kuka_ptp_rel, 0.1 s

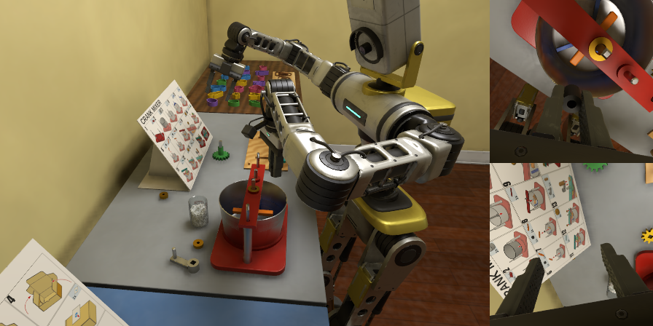R joints 121 85 -96 114 -88 92 -40, 408 -390 300, 38 1 -93, -87 34 -35, 64. L joints 94 21 -79 116 99 -99 -77, 325 27 231, 0 -1 -100, 13 -99 1, 18. Torso joints 469. Base. Camera 567 745 705, -19 -84 -52, -98 22 0

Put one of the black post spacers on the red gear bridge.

R: PTP_REL {A1 0.02, A2 0.04, A3 0.02, A4 0.05, A5 0.01, A6 0.03, A7 0.01}
L: PTP_REL {A1 -0.31, A2 2.59, A3 0.20, A4 -1.45, A5 -0.57, A6 -0.70, A7 -3.67}
L: GRIP(0.0)
